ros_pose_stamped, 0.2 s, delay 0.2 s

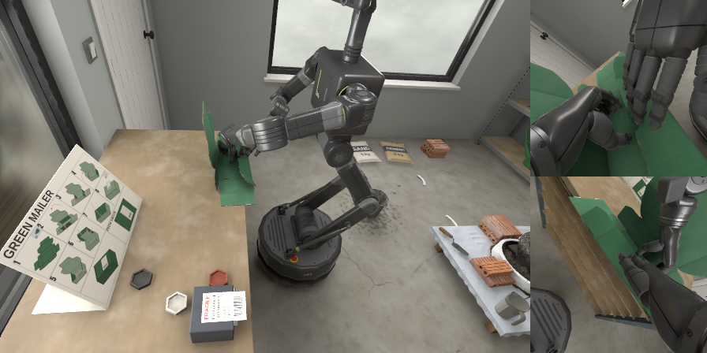R 289 -30 833, -7 -4 -100, 89 46 -8, 30, tips 55 104 75, 27 143 97, 5 154 100, -18 145 97, -40 123 85. L 437 -15 817, 1 -1 -100, -10 100 -1, 51, tips 17 -14 124, 21 -80 125, 4 -81 125, -12 -81 122, -27 -83 109. Base. Camera 448 1030 1624, -13 -74 -66, -99 10 9
right_pose: {position: {x: 0.2888, y: -0.0305, z: 0.8325}, orientation: {x: -0.519, y: -0.853, z: 0.036, w: 0.020}}
right_gripper: {position: 0.0299}
right_thumb: {thumb_x: 0.0554, thumb_y: 0.1036, thumb_z: 0.0746}
right_index: {index_x: 0.0269, index_y: 0.1432, index_z: 0.0967}
right_middle: {middle_x: 0.0047, middle_y: 0.1537, middle_z: 0.0998}
right_ring: {ring_x: -0.0177, ring_y: 0.1445, ring_z: 0.0973}
right_little: {little_x: -0.0396, little_y: 0.1230, little_z: 0.0850}
left_pose: {position: {x: 0.4366, y: -0.0154, z: 0.8174}, orientation: {x: -0.048, y: 0.999, z: -0.003, w: 0.006}}
left_gripper: {position: 0.0511}
left_thumb: {thumb_x: 0.0165, thumb_y: -0.0141, thumb_z: 0.1242}
left_index: {index_x: 0.0212, index_y: -0.0797, index_z: 0.1255}
left_middle: {middle_x: 0.0039, middle_y: -0.0806, middle_z: 0.1250}
left_ring: {ring_x: -0.0124, ring_y: -0.0813, ring_z: 0.1217}
left_little: {little_x: -0.0272, little_y: -0.0831, little_z: 0.1093}
base: {forward: 0.0000, left: 0.0000, turn_left: 0.000}

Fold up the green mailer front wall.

right_pose: {position: {x: 0.2924, y: -0.0324, z: 0.8209}, orientation: {x: -0.525, y: -0.849, z: 0.060, w: 0.034}}
right_gripper: {position: 0.0289}
right_middle: {middle_x: -0.0004, middle_y: 0.1520, middle_z: 0.1038}
right_ring: {ring_x: -0.0176, ring_y: 0.1446, ring_z: 0.0973}
right_little: {little_x: -0.0396, little_y: 0.1229, little_z: 0.0851}
left_pose: {position: {x: 0.4319, y: -0.0139, z: 0.8083}, orientation: {x: -0.049, y: 0.999, z: -0.006, w: 0.001}}
left_gripper: {position: 0.0519}
left_thumb: {thumb_x: 0.0236, thumb_y: -0.0143, thumb_z: 0.1246}
left_index: {index_x: 0.0213, index_y: -0.0818, index_z: 0.1245}
left_ring: {ring_x: -0.0124, ring_y: -0.0811, ring_z: 0.1216}
left_little: {little_x: -0.0280, little_y: -0.0834, little_z: 0.1093}
base: {forward: 0.0000, left: -0.0001, turn_left: 0.000}
